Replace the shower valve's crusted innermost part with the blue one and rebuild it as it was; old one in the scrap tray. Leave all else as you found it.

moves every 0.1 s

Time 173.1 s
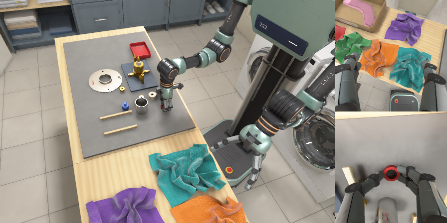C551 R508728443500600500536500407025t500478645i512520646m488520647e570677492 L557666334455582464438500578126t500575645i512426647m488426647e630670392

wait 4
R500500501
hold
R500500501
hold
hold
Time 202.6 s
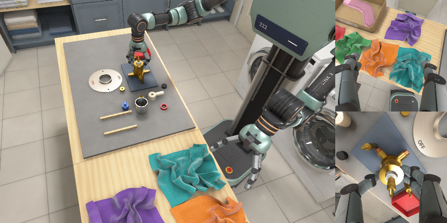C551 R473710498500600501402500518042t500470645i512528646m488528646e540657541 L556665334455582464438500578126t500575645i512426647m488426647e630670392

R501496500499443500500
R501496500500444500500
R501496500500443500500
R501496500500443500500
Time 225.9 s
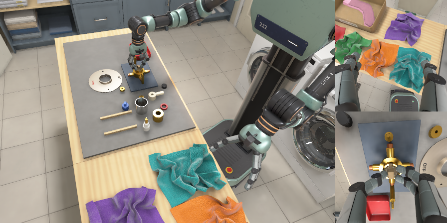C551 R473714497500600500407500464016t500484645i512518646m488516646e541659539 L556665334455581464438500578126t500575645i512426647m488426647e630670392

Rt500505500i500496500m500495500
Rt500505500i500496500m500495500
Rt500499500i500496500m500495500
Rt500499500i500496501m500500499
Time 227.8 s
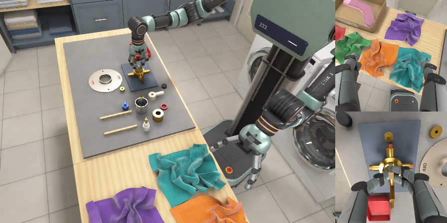C551 R473714497500600500407500464005t500488645i512510646m488511646e541659539 L557666334455582464438500578126t500575645i512426647m488426647e630670392

R501496500t500527485i500479489m500480490
R501494500t500526485
R501492501
R501490501
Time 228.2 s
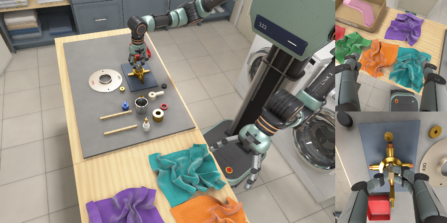C551 R473713497500600500407500464005t500489645i512510646m488511646e540658540 L556666334455582464438500578126t500575645i512426647m488426647e630670392

R501488500
R501488500
R501485500
R502485500m500479489
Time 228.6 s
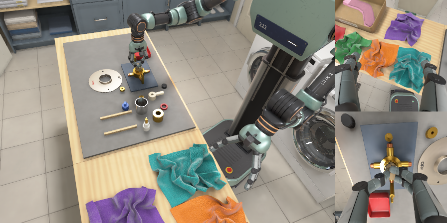C551 R473710497500600500407500464000t500491644i512504644m488512646e540657541 L556665334455582464438500578126t500575645i512426647m488426647e630670392

R502484500t500524486i500486493m500476488
R502482500
R502482500i500488495
R502490500
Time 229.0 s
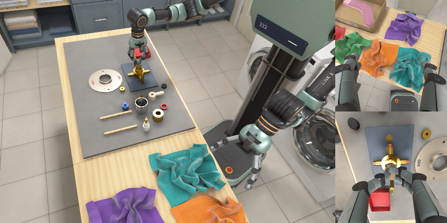C551 R473704497500600500407500464000t500491644i512503644m488512646e538655542 L557665334455581464438500578126t500575645i512426647m488426647e630670392

R501498500
R501503500i500489495m500475487
R502503500
R502501500
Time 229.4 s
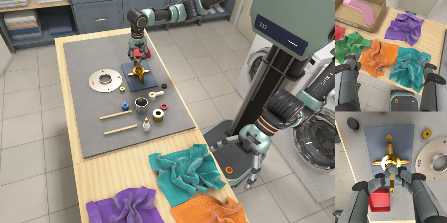C551 R473705497500600500407500464000t500491644i512503644m488511646e538655542 L556666334455582464438500578126t500575645i512426647m488426647e630670392

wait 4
Ri500490495m500474486
R502499500
hold
hold
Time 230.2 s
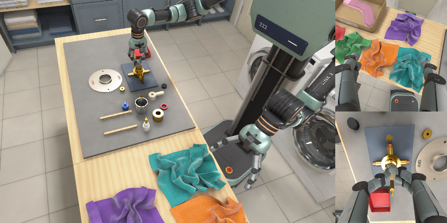C551 R473705497500600500407500464000t500491644i512503644m488511646e538655542 L556665334455581464438500578126t500575645i512426647m488426647e630670392

R501499500
Ri500491496
R501498500
R502494500e500496499 L502495500e500495499
R502487500e500489499 L502488500e500488499
R501479501e499481499 L502479500e499480499
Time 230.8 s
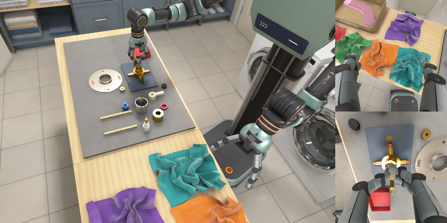C551 R473703497500600500407500464000t500491644i512503644m488511646e538653542 L556663334455582464438500578126t500575645i512426647m488426647e630668392

R501473501e499477499 L502474500e497476498
R501471500i500492496m500473485e498476499 L501471500e497475498
R502474500e499478499 L501474500e498476498
R502475500e499478499 L501475500e499477499
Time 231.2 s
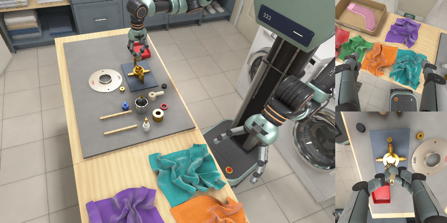C551 R473694497500600500407500464000t500491644i512503644m488511646e538644542 L557654334455582464438500578126t500575645i512426647m488426647e629659391

R502476500e500479499 L502477500e500478499
R501478500e500480498 L502479500e500479500
R501479500e500480498 L502480500e500479500
R502481500e501481497 L501482500e501479501
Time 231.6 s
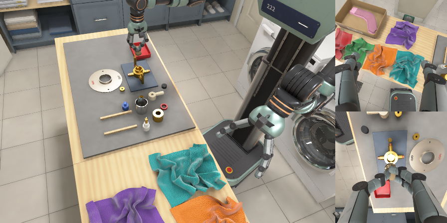C551 R473684497500600500407500464000t500491644i512503644m488511646e538635542 L557645334455582464438500578126t500575645i512426647m488426647e629650391

R502485500e502484497 L501486500e502482502
hold
L502499500
Ri500493497m500472484
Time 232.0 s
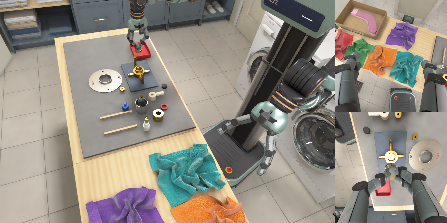C551 R473680497500600500407500464000t500491644i512503644m488511646e538631542 L557641334455581464438500578126t500575645i512426647m488426647e630645392

hold
hold
R501502506
R501506514
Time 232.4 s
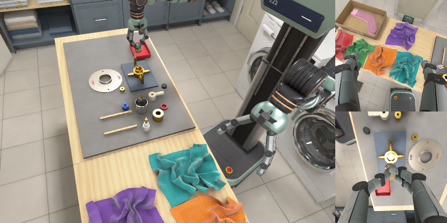C551 R473681498500600500407500464000t500491644i512503644m488511646e538630543 L556641334455582464438500578126t500575645i512426647m488426647e630645392

R500511525
R499514532
R498517540
R498520545
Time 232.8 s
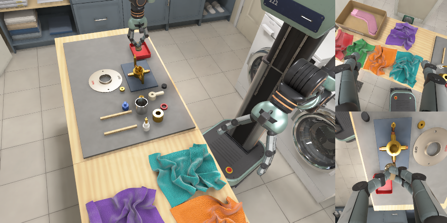C551 R472687511500600500407500464000t500491644i512503644m488511646e540625552 L556640334455581464438500578126t500575645i512426647m488426647e630645392

R498521548
R498523551
R497524549i500494498m500472483
R498527548
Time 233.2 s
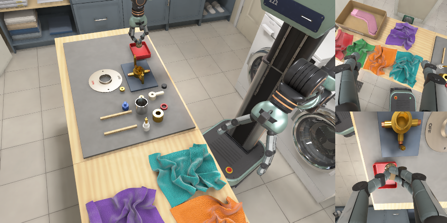C551 R471697531500600500407500464000t500491644i512503644m488511646e542619561 L556640334455581464438500578126t500575645i512426647m488426647e630645392

R499525541
R499524536500499501500
R499521527
R500515518t500521489i500495499m500474485
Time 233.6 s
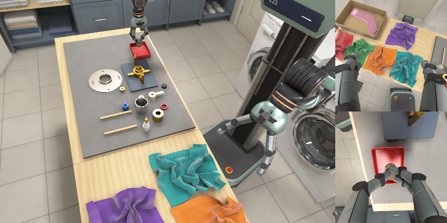C551 R470708546500600499407500464000t500491644i512504645m488511646e543620560 L556640334455581464438500578126t500575645i512426647m488426647e630645392

R501508510t500520489i500496499
Rt500516492i500500501m500477487
hold
Ri500499500
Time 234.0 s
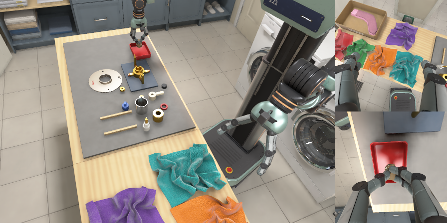C551 R470710549500600500407499463000t500491644i512504645m488511645e543621559 L556640334455582464438500578126t500575645i512426647m488426647e630645392

hold
hold
hold
R502498501
R503501502
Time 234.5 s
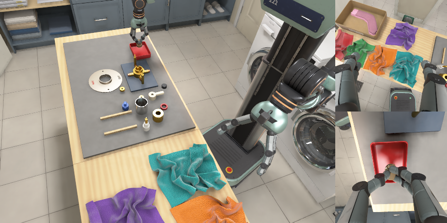C551 R470710549500600500407499464000t500490644i512504646m488511645e543621560 L556640334455581464438500578126t500575645i512426647m488426647e630645392

R503504502
R502510500
R501515500
R501517499
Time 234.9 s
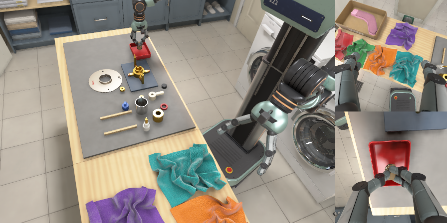C551 R470715550500600500407500464000t500490644i512504646m488511645e543624557 L556640334455581464438500578126t500575645i512426647m488426647e630645392

R502516500
R502511500
R501505500
R501501500
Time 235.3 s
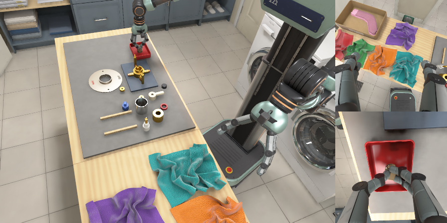C551 R470720550500600500407500464000t500490644i512504645m488510645e542627552 L556640334455581464438500578126t500575645i512426647m488426647e630645392

hold
hold
hold
R501500500t500508497i500499500m500488495
Rt500501500i500499500m500499500
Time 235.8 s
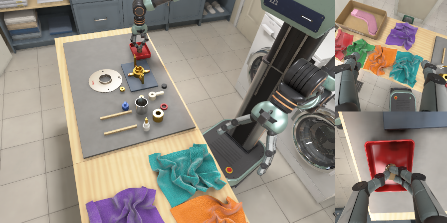C551 R470720550499600500407499464000t500490645i512504645m488510645e542627552 L556640334455581464438500578126t500575645i512426647m488426647e630645392

Rt500499500i500502500m500501500
Rt500498499i500504500m500503500
R501498500t500497499i500505500m500503499
Rt500492500i500514501m500508500
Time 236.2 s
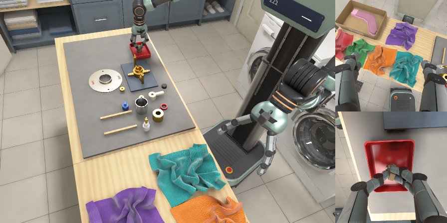C551 R470721550500600500407499464006t500487645i512507645m488513645e542627552 L556641334455582464438500578126t500575645i512426647m488426647e630645392

R502496500t500483501i500522501m500517501
R502495500t500485501i500519501m500514501
R502493500m500509501
R501490499
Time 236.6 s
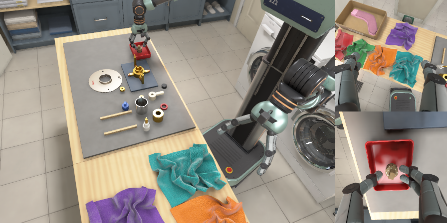C551 R470719550499600500407499464038t500472646i512526647m488528646e543626553 L556640334455581464438500578126t500575645i512426647m488426647e630645392

R501487495500501500500
R501486489
R500484481500502500500
R500482474500502500500
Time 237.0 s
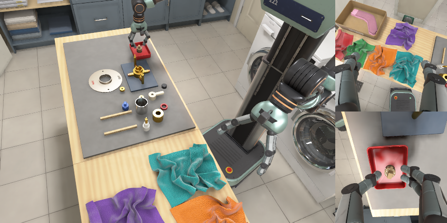C551 R470715547499600500407499464041t500471646i512528647m488528647e543625556 L556640334455581464438500578126t500575645i512426647m488426647e630645392

R500481466500503500500
R499481459500504500500
R498481452500504500500
R497481447500504500500
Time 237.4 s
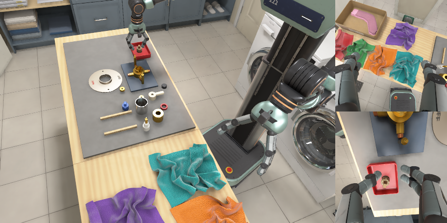C551 R468707529499600500405500470041t500471646i512528647m488528647e542627552 L556640334455581464438500578126t500575645i512426647m488426647e630645392

R498481442500504500500
R498482439499504500500
R497483437500504500500
R497483433500504500500
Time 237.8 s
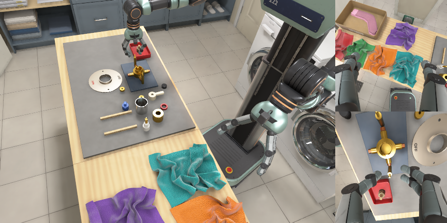C551 R466700505500600500403500475041t500471646i512528647m488528647e539634537 L556640334455581464438500578126t500575645i512426647m488426647e630645392

R497484432500503500500
R498485434500503500500
R498485436500504500500
R498486437500504500500
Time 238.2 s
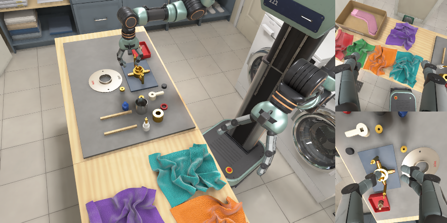C551 R464695480500600500402500480041t500471646i512528647m488528647e535637513 L556641334455582464438500578126t500575645i512426647m488426647e630645392

R498487442500504500500
R498487445500504500500
R498487450500504501500
R498489456500503501500
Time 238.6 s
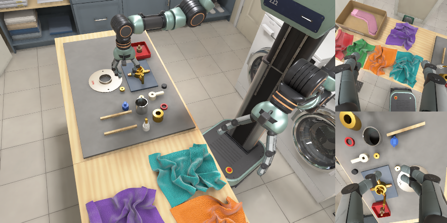C551 R462689456500600500401500486041t500471646i512528647m488528647e532631492 L556641334455581464438500578126t500575645i512426647m488426647e630645392

R499490464500503500500
R499491471499503500500
R500493480
R501494486499501501500
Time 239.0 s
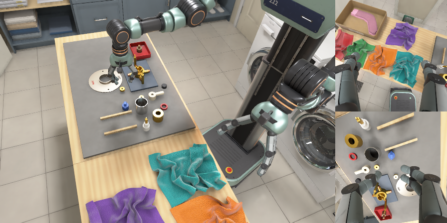C551 R461686440500600500401500490041t500471646i512528647m488528647e530624482 L557641334455582464438500578126t500575645i512426647m488426647e630645392

R501496494500501501500
hold
hold
hold
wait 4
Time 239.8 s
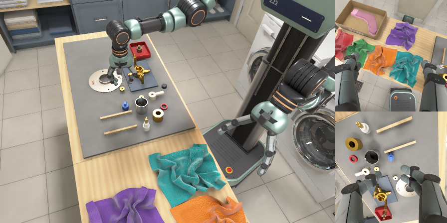C551 R461685438499600500400499491041t500471646i512528647m488528647e530623480 L557641334455582464438500578126t500575645i512426647m488426647e630645392

R501501502 L501501500
R501506502e498503498 L501506500e499506499
R501513501e498512498 L502514501e499514499
R502521500e498518498 L502522501e500521500
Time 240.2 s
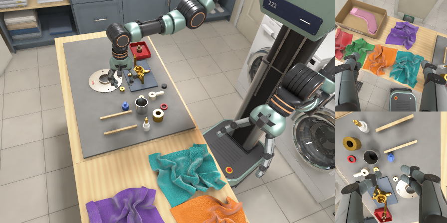C551 R461689439500600500400500491041t500471646i512528647m488528647e530626481 L557645334455582464438500578126t500575645i512426647m488426647e630648392

R501526500e498518497 L501526500e501523501
R501526500e498518498 L501526500e501523501
R502521501e498519498 L501522501e499522500
R502518501e499519499 L501519501e498520499
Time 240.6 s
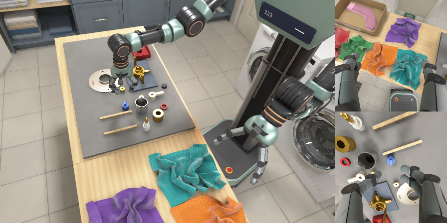C551 R461700439500600500400500491041t500471646i512528647m488528647e530635480 L557656334455582464438500578126t500575645i512426647m488426647e631658393

R502517501e498517498 L501517501e498519499
R501518501e498517498 L501517500e498519498
R501519501e498518498 L501519500e498520499
R501519500e498518498 L501520500e499520499
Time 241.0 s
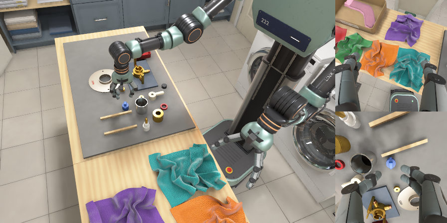C551 R461708439500600500400500491041t500471646i512528647m488528647e530643480 L557664334455581464438500578126t500575645i512426647m488426647e631666392

R502517500e498518499 L501518501e498520499
R502512501e499518499 L501512501e496517497
Re498509499 L501504501e496509497
Le498502498
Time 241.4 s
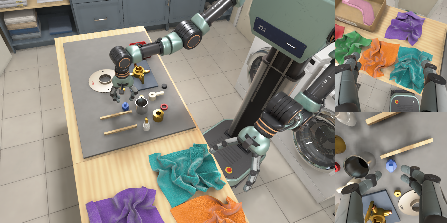C551 R461713439500600500400500491041t500471646i512528647m488528647e530651481 L556668334455581464438500578126t500575645i512426647m488426647e630673392

hold
hold
hold
R501502500t500505500i500495500m500495500 L501500500
